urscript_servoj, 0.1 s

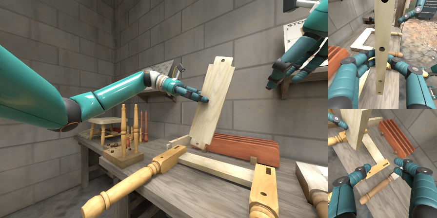R joints 145 67 -95 126 69 -54 135, 530 -16 1020, 63 39 -67, 73 -59 34, 50, tips 0 -34 146, 12 33 147, -12 33 146. L joints 65 60 -7 94 117 -77 39, 554 160 980, 10 -91 -40, -99 -9 -4, 16, tips 0 15 145, 12 -17 146, -12 -17 146. Torso joints 365. Base. Head 34 1. Camera 167 51 957, 82 57 -2, 57 -82 0
servoj([2.5290, 1.1780, -1.6593, 2.2026, 1.2067, -0.9366, 2.3509]) # right
rq_move(154) # right
set_thumb([0.000, -0.034, 0.146]) # right
set_index([0.012, 0.033, 0.147]) # right
set_middle([-0.012, 0.033, 0.146]) # right
servoj([1.1336, 1.0453, -0.1175, 1.6362, 2.0498, -1.3354, 0.6775]) # left
rq_move(223) # left
set_thumb([0.000, 0.015, 0.145]) # left
set_index([0.012, -0.017, 0.146]) # left
set_middle([-0.012, -0.017, 0.146]) # left
set_torso([0.365])
set_base([0.000, 0.000, 0.0000])
set_head([0.6008, 0.0198])

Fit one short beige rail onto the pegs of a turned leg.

servoj([2.4603, 1.3374, -1.6207, 2.2422, 1.4350, -0.7057, 2.0485]) # right
rq_move(153) # right
set_middle([-0.012, 0.033, 0.147]) # right
servoj([1.1612, 0.9890, -0.1134, 1.6846, 2.1217, -1.3580, 0.6947]) # left
rq_move(253) # left
set_thumb([0.000, -0.011, 0.132]) # left
set_index([0.012, 0.005, 0.135]) # left
set_middle([-0.012, 0.006, 0.136]) # left
set_head([0.5983, 0.0197])
